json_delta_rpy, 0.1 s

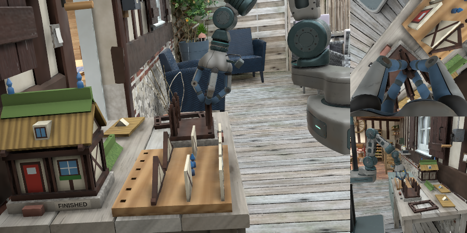R 443 -213 162, 28 9 -96, 96 -3 28, 16, tips 0 -17 156, 17 0 156, 0 18 155, -17 0 156. Base. Camera 459 1105 460, 7 -96 -25, -99 -5 -10

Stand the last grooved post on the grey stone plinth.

{"arm": {"grip": 0.01}}
